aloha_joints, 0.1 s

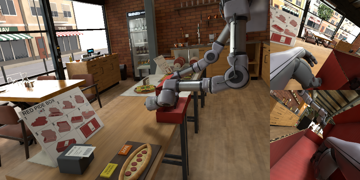R joints 24 -7 43 59 -79 -110, 430 7 813, -4 46 -89, -6 89 46, 0, tips 21 44 80, 20 47 124, 5 43 74, -11 40 66, -27 37 60. L joints -10 22 96 74 -38 7, 461 242 927, 19 -82 -54, -98 -22 0, 43, tips 13 -18 125, 23 -77 125, 5 -77 125, -11 -40 66, -27 -38 59. Torso joints 616. Base. Camera -36 1245 1339, 51 -82 -27, -86 -50 -11
[-0.169, 0.376, 1.681, 1.291, -0.671, 0.127, 0.45, 0.013, -0.018, 0.125, 0.023, -0.077, 0.125, 0.005, -0.077, 0.125, -0.011, -0.040, 0.066, -0.027, -0.038, 0.059, 0.422, -0.128, 0.744, 1.033, -1.381, -1.913, 0.00, 0.021, 0.044, 0.080, 0.020, 0.047, 0.124, 0.005, 0.043, 0.074, -0.011, 0.040, 0.066, -0.027, 0.037, 0.060, 0.616, 0.000, 0.000, 0.000]

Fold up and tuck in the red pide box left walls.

[-0.106, 0.328, 1.662, 1.254, -0.752, 0.130, 0.52, 0.017, -0.011, 0.125, 0.023, -0.077, 0.125, 0.005, -0.077, 0.125, -0.011, -0.040, 0.065, -0.027, -0.038, 0.059, 0.424, -0.126, 0.706, 1.022, -1.347, -1.948, 0.00, 0.021, 0.044, 0.080, 0.019, 0.028, 0.115, 0.005, 0.044, 0.074, -0.011, 0.040, 0.066, -0.027, 0.037, 0.059, 0.614, 0.000, 0.000, 0.000]
